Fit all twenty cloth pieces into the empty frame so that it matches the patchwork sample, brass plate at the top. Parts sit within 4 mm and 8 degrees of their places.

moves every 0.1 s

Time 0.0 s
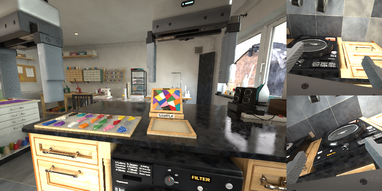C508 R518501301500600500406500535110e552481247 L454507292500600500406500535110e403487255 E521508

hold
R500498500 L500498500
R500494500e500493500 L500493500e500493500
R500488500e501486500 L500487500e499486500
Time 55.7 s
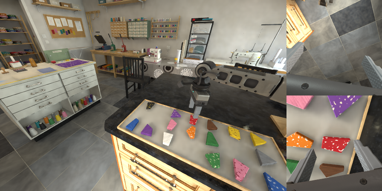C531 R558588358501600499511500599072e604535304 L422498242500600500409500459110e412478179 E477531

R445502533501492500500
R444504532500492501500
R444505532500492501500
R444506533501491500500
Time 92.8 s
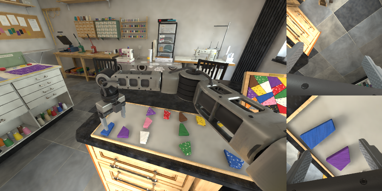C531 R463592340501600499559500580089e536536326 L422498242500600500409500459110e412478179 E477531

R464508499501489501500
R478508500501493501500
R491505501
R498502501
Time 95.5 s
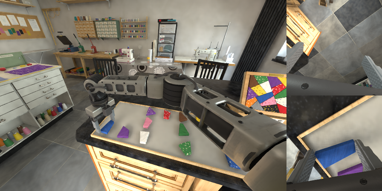C531 R455595340500600501552499585075e524538323 L422498242500600500409500459110e412478179 E477531

R501490500
hold
hold
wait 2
R500500499
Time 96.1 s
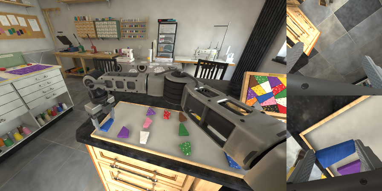C531 R455593340501600500552499585075e525536323 L422498242500600500409500459110e412478179 E477531

hold
hold
hold
R507496499500501500500
R517492499500502500500
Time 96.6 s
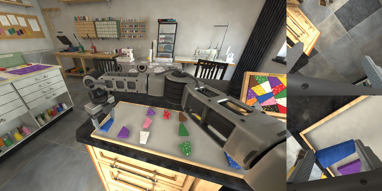C531 R456592340501600500553499585075e526536323 L422498242500600500409500459110e412478179 E477531

R532491498500504500500
R545492497499506500500e547492509
R557493496499508500500
R565494495499509500500
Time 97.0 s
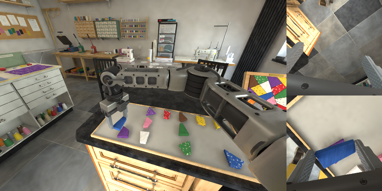C531 R474589339500600500560500580075e545533327 L422499242500600500409500459110e412478179 E477531

R569495494500509500500
R569496493500509499500
R569497492499509499500
R568497492499509499500
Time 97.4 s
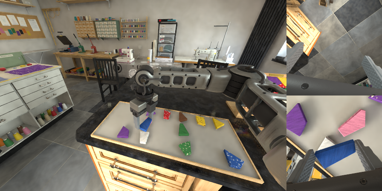C531 R503587337500600501570500572075e575533323 L422499242500600500409500459110e412478179 E477531

R568498492499509500500
R569499491499509500500
R569500490500509499500
R568500490500509499500
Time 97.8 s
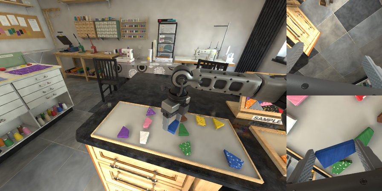C531 R533586333500600501579500561075e600535307 L422498242500600500409500459110e412478179 E477531

R568500490499509499500
R568500489499509499500
R568500488500509499500
R568500488500509500500e525506441
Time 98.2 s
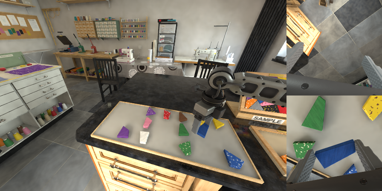C531 R562586329500600500587500550075e618536283 L422499242500600500409500459110e412478179 E477531

R567500488500508500500e518508443 Le501501501
R567501488500509499500e512509446
R567502487500509499500
R567503486500509499500
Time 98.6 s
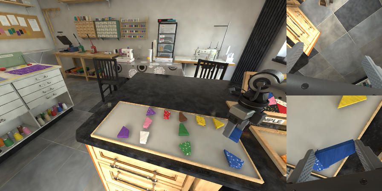C531 R591587324500600500592500538075e624539260 L422498242500600500409500459110e412478179 E477531

R567504486500509499500
R566505486500509500500e499502469
R566507485500509500500e498504477
R565507485500509499500e498503483
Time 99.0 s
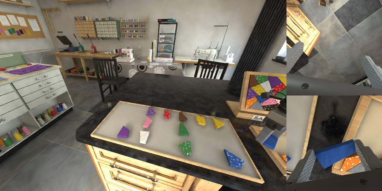C531 R620588318499600500597500526075e624540246 L422498242500600500409500459110e412478179 E477531

R559508486500508499500e499500491
R551509488500507499500e499500494
R536510491500505499500e500502500
R522509495500503499500
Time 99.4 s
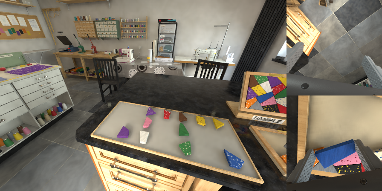C531 R642593313500600500599500515075e624541243 L422498242500600500409500459110e412478179 E477531

R510506498
hold
hold
hold
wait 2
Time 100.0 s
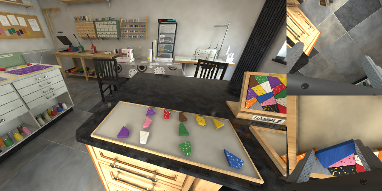C531 R645594312501600500599499514075e624541243 L422498242500600500409500459110e412478179 E477531

R499499502
hold
hold
hold
R500503499
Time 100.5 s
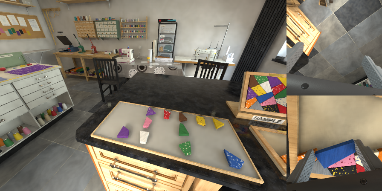C531 R645594313501600500599499514075e624541243 L422498242500600500409500459110e412478179 E477531

R501505499
R501506500
R500506500
R499506499
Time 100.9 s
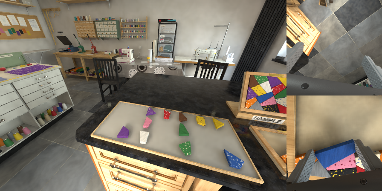C531 R645596312501600500599499514075e624541243 L422498242500600500409500459110e412478179 E477531

R499504499
R499502499
hold
hold
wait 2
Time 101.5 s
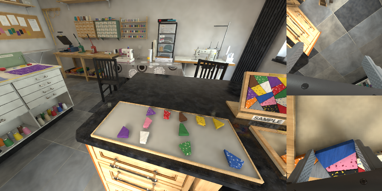C531 R644597312501600500599499514075e624541242 L422498242500600500409500459110e412478179 E477531

R500500500500500500510
R500500500500500500507
hold
hold
R500499500
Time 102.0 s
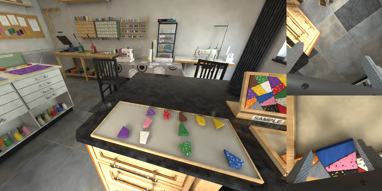C531 R644597312501600500599499514082e624541242 L422498242500600500409500459110e412478179 E477531

R500493500
R499486501
R493485503500501500500
R485487507
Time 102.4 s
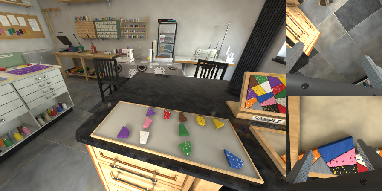C531 R643593313501600501599499514082e624540243 L422498242500600500409500459110e412478179 E477531

R472490513500502500500e501500507
R459492519500504500500e501503512
R448493524500505500500e502501519
R441494527500505501481e502499526
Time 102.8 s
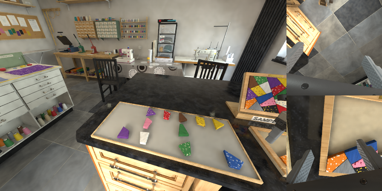C531 R627589320501600501600499509082e624541248 L422499242500600500409500459110e412478179 E477531

R438496527499505501500
R438497528500506500500
R439499528500506500500
R439499528500505501500
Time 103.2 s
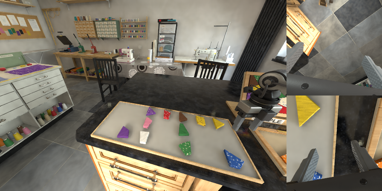C531 R600588332501600500600499501063e624538264 L422498242500600500409500459110e412478179 E477531

R438500528500505501500
R438500528500506501500
R438500528500506500500
R439500529501505500500
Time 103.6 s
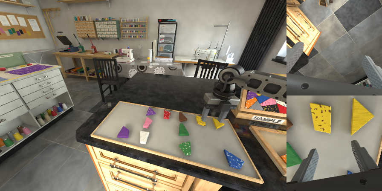C531 R573588343501600499600499493063e616536287 L422498242500600500409500459110e412478179 E477531

R439500529501505500500
R439501528500506501500e463494549 Le500500501
R438502528500506501500
R439502529501505500500
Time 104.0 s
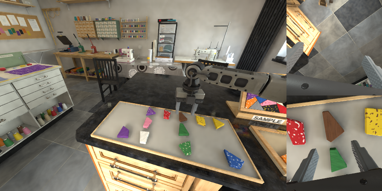C531 R546588355500600500599499484063e600534308 L422498242500600500409500459110e412478179 E477531

R439505527501505500500
R439507527501505501500
R445508525501505501500
R453508522501504500500
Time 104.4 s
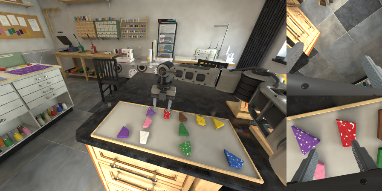C531 R520591366500600500597500477063e577535322 L422498242500600500409500459110e412478179 E477531

R467509516500503500500
R480510510
R492506505
hold
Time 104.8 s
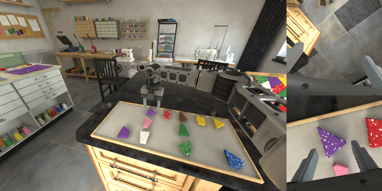C531 R510594371501600499597499474063e565536326 L422498242500600500409500459110e412478179 E477531

R501500500501500500500
hold
hold
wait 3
R501500500
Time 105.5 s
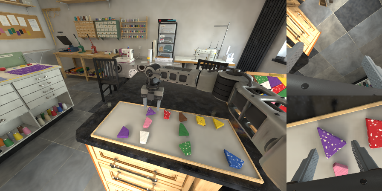C531 R510594371501600500597500474063e566536326 L422498242500600500409500459110e412478179 E477531

hold
hold
hold
R500508499
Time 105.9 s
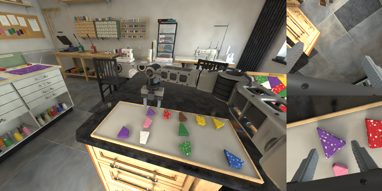C531 R510594371501600500597500474063e566536326 L422498242500600500409500459110e412478179 E477531

R500515499
R500514500
R499508500
R500504500
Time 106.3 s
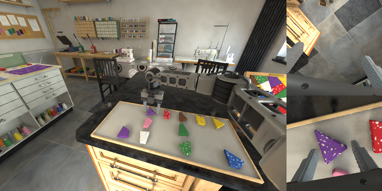C531 R510599370501600500597499474063e566538326 L422498242500600500409500459110e412478179 E477531

R500502500
hold
R500500500500501500481
hold
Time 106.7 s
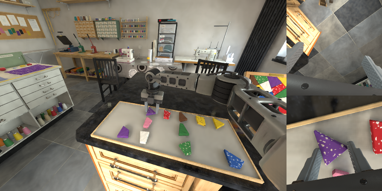C531 R510600371501600500596499473049e566539326 L422498242500600500409500459110e412478179 E477531

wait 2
R500499500500500500493
R500493500500500500504
R500487500
R500484500
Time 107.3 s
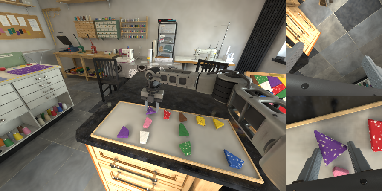C531 R510597371501600500596499473049e566538326 L422498242500600500409500459110e412478179 E477531

R500484500
R500490500
hold
R500500500
hold
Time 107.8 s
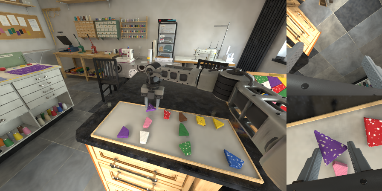C531 R510593371501600500596499473049e566536326 L422498242500600500409500459110e412478179 E477531

R500499499
R505495497
R513491494
R526490488
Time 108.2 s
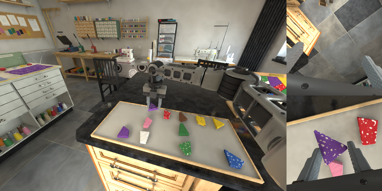C531 R514590369501600501596500473049e569535325 L422498242500600500409500459110e412478179 E477531

R538491482e540493485
R549493477
R554494474
R556495473
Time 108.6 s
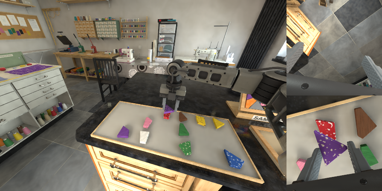C531 R535587359500600501596500473049e589533316 L422498242500600500409500459110e412478179 E477531

R556496473
R557498473
R557499473
R557500473
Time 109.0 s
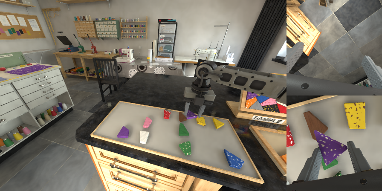C531 R560586348500600501596500473049e609535299 L422498242500600500409500459110e412478179 E477531

R556500473
R556500473
R556500473
R556501473
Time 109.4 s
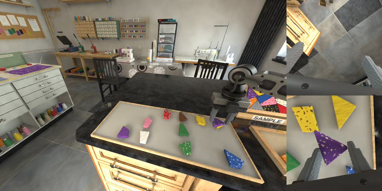C531 R584586336500600501596500473049e620537277 L422498242500600500409500459110e412478179 E477531

R556501474e511507452
R556502474e507509455
R556504473e504507457
R557506473e501505462
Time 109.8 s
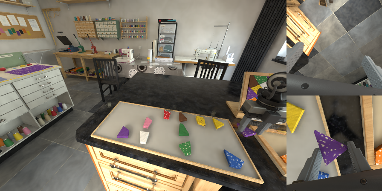C531 R609588325500600500596500473049e624540257 L422499242500600500409500459110e412478179 E477531

R556507474
R550509476
R543510480
R530511486
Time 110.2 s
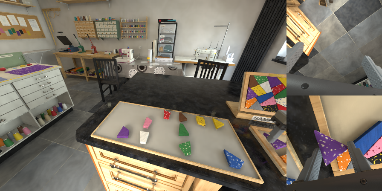C531 R630592316500600500596500473049e624541245 L422499242500600500409500459110e412478179 E477531

R518511491
R509507496
R503502499500499500500
hold
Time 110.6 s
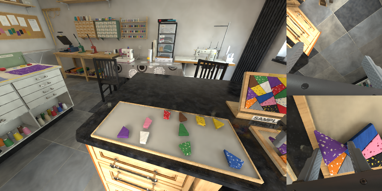C531 R633594314501600500597500474049e624541242 L422499242500600500409500459110e412478179 E477531

hold
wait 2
R499500501e500505502
Re500504501
hold
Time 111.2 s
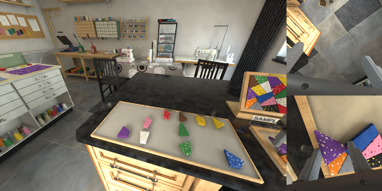C531 R633594314500600500597500474049e624542243 L422498242500600500409500459110e412478179 E477531

hold
R500502500
R500504499500501500500
R500506499
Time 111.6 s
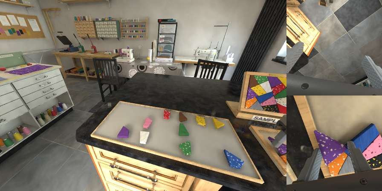C531 R633595314500600500596500474049e624542243 L422498242500600500409500459110e412478179 E477531

R500506500
R499505500
R499504499
R499503499
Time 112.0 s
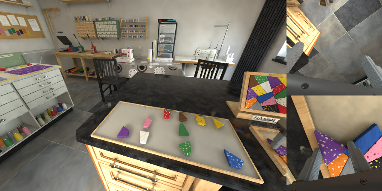C531 R632597314500600500596500473049e624542242 L422498242500600500409500459110e412478179 E477531

hold
hold
hold
R500499500500500500510
R500499500500500500507
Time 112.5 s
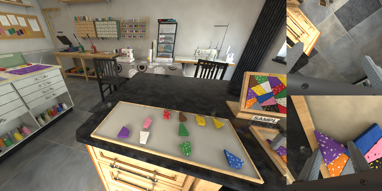C531 R632597314500600500596500473053e624542242 L422498242500600500409500459110e412478179 E477531

R500500500
hold
R500496500
R500489500
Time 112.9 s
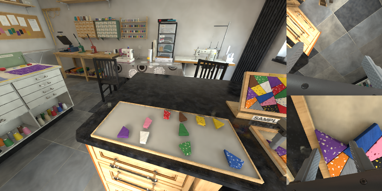C531 R632597314500600500596500473056e624542242 L422498242500600500409500459110e412478179 E477531

R497485502500498500500
R492484506500494500500
R482486513500488500500e502499513
R471489521500480500500e502501521
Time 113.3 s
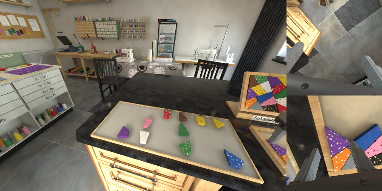C531 R628590317500600500598500482056e624540245 L422498242500600500409500459110e412478179 E477531

R461493529500473500514e502500531
R454496534500468500500
R449499536499465500500
R448499538500464500500
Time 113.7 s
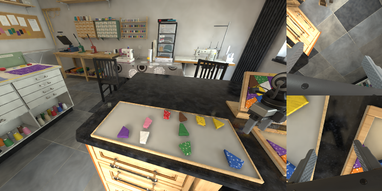C531 R609588330501600500596499528070e624539260 L422498242500600500409500459110e412478179 E477531

R448501538500464500500
R449502537500465500500
R452504535500467501500
R457507531500470501500
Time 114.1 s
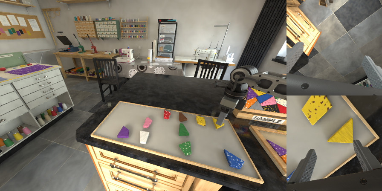C531 R587589346501600500569500573070e619537281 L422498242500600500409500459110e412478179 E477531

R466510524500477500500
R478513516501485500500
R488511509501492500500
hold
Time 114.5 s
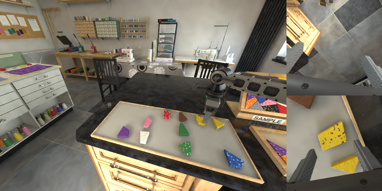C531 R576594353501600500548500588070e613537292 L422498242500600500409500459110e412478179 E477531

hold
R501500500
hold
R500505500
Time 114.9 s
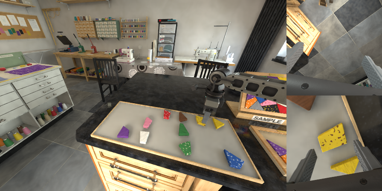C531 R576594354501600500548499588070e613537292 L422498242500600500409500459110e412478179 E477531

R500512500500502500500
R501515500
R501511500
R500506500
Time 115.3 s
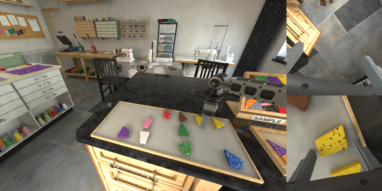C531 R576599354501600500550499587070e613537292 L422498242500600500409500459110e412478179 E477531

hold
hold
R500500500500501500481
hold
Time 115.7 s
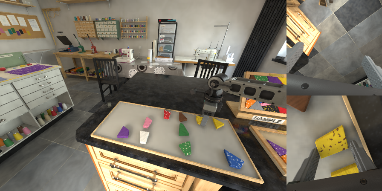C531 R576600354501600500550499586055e613537292 L422498242500600500409500459110e412478179 E477531

hold
hold
R500499500
R500493500500500500495
R500487500
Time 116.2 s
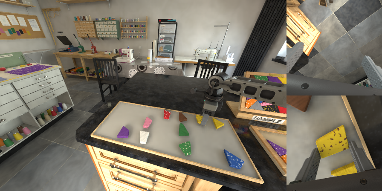C531 R576598354501600500550499586055e613537292 L422498242500600500409500459110e412478179 E477531

R500484500
R500485500
R500490500
hold
